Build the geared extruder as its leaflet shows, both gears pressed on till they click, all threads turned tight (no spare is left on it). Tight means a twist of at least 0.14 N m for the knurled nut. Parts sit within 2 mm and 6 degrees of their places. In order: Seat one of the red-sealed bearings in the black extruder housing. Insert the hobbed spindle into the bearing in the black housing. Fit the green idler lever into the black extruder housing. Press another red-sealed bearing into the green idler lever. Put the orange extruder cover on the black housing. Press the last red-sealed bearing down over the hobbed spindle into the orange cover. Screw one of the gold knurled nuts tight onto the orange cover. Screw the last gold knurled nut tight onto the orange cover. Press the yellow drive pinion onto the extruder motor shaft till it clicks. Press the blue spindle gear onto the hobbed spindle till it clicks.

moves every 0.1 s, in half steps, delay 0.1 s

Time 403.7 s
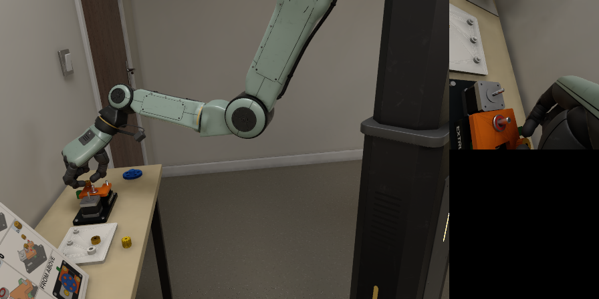C522 R398607460475594523427498432006t522537629i524570631m508554576r486552567e512559442

R500504500t501503499i501497498
R500502500t500501500i500500501
Rt500499500i500501500
hold
Rt500498500i500502500
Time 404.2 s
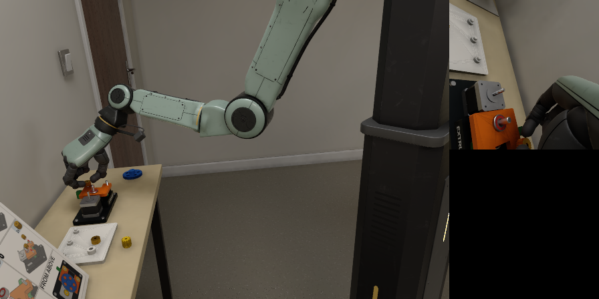C522 R398607460476594523427498432006t522537629i524571631m508554576r486552567e512559442

Rt500496500i499507500m500499506r500498505
Rt500496500i499507499m500498509r501497508
R501500502496500495500t500498500m500498509r501497508
R500500504489500489500t500501500m500500507r500499506
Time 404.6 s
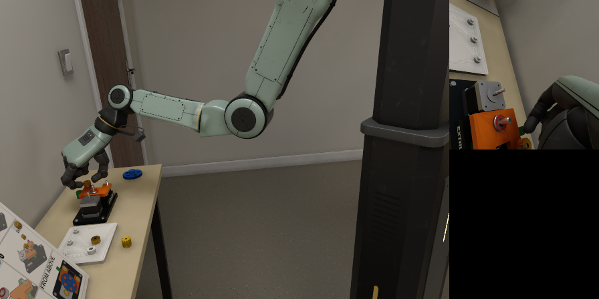C522 R399607460476594522427498432013t522533629i523577631m508552583r486549574e512559442

R497500508486500486500m500500505r500500504
R497500508485500484500r500500503
R498500505483500483500
R501502502484500485500
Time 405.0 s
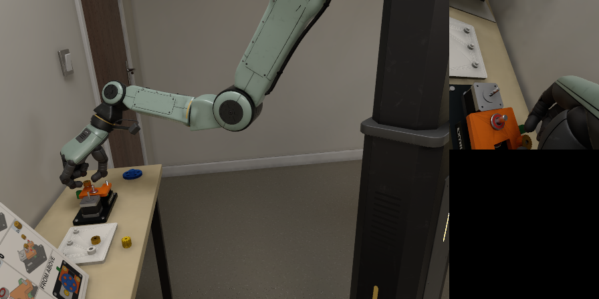C522 R398608461487598512427499432012t522534629i523578630m508552589r487548579e506555446

R503502501485500484500
R502502499485500484500
R506502500489500489500
R515504501496500495500
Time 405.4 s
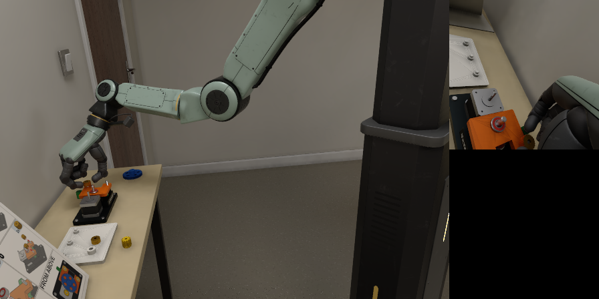C522 R399608461499600501427500432012t522534629i523578630m508552589r487548579e498550450

R521502505
R524500512
R511500513
R491500505i500496499
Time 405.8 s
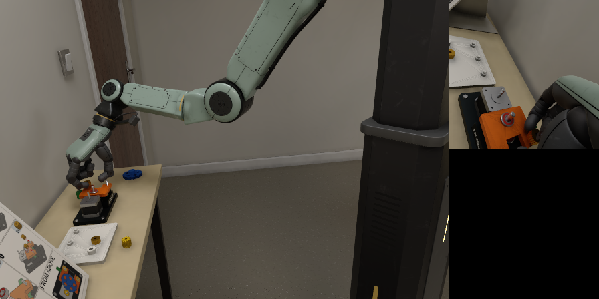C522 R404609462500600500427500432013t522534629i523581631m508552589r487548579e501552451

R479500508i500496499
R474498521
R478496532
R484496542
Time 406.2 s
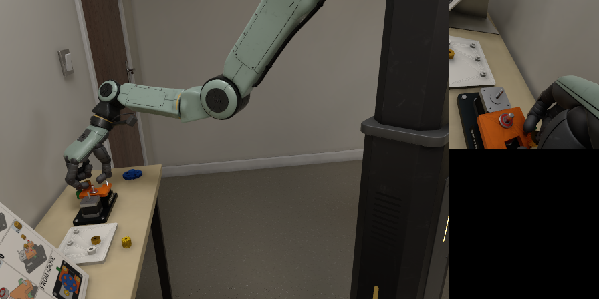C522 R401609461500600500428500431012t522534629i524579631m508552589r487548579e498550452

R479502519
R460502479i501491498
R466498462i500494498
R496496478i500499500
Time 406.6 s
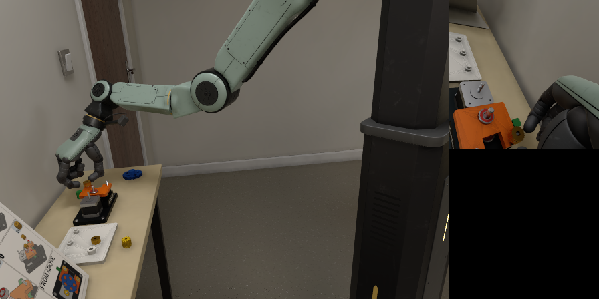C522 R394609463500600500427500432011t522534629i523577630m508552589r487548579e493546454

R515500488i500502500
R521502481t503503499
R515502473
R503500469t504503498
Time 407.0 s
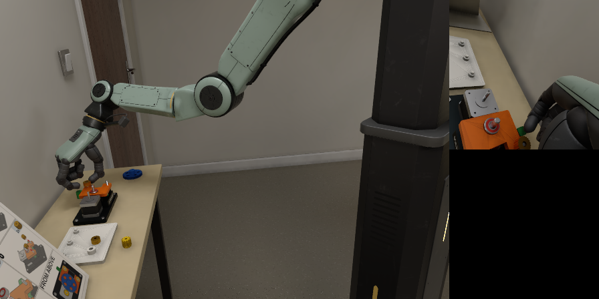C522 R397609460500600500427500432013t521533630i524578630m508552589r487548579e495548451

R512500491
R537500529t501505497
R537500541t500502499
R508500521t499500500
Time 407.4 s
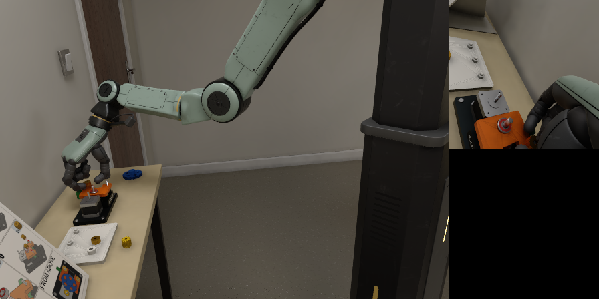C522 R402609461500600500427500432010t524536628i524578630m508552589r487548579e499551450

R483500511t498499501
R473500519
R477498530t499499501
R486496542i498500501
